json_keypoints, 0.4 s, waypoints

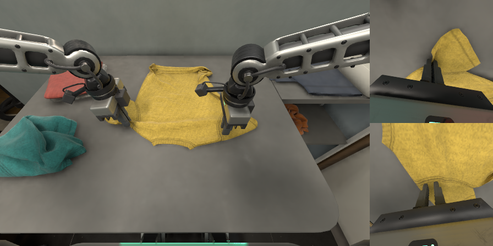R 381 -122 796, 0 0 -100, 100 0 0, 14. L 409 183 795, 0 -13 -99, 100 0 0, 3. Base. Head 0 53. Camera 114 0 1172, 61 0 -79, 0 -100 0
{"right": {"points": [381.6, -122.3, 916.3, 364.5, -122.3, 796.3, 398.5, -122.4, 796.3]}, "left": {"points": [409.1, 198.7, 914.1, 420.9, 182.7, 795.2, 397.4, 182.7, 795.2]}, "base": [0.0, 0.0, 0.000], "head": [-0.001, 0.919]}

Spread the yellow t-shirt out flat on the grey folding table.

{"right": {"points": [379.5, -122.3, 914.6, 362.4, -122.4, 794.6, 396.3, -122.5, 794.6]}, "left": {"points": [406.5, 198.8, 913.1, 419.1, 182.7, 794.2, 393.6, 182.6, 794.2]}, "base": [0.0, -0.1, 0.000], "head": [0.001, 0.919]}
